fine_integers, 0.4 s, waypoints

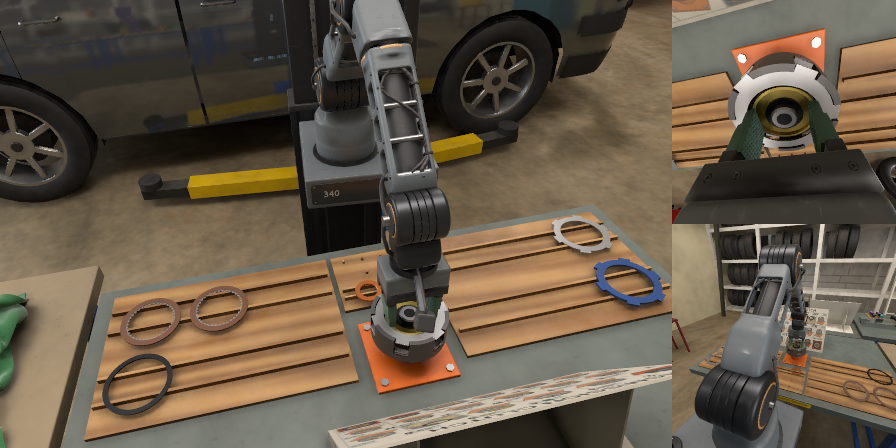R 556 39 104, 1 1 -100, 9 -100 -1, 56. Base. Camera 1009 -102 673, -77 5 -64, 11 99 -5
55594,3935,10372,-31319,-1461,-169,5638,0,0,0

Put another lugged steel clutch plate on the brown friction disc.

55567,3904,10104,-31337,-1470,-103,4838,0,0,0
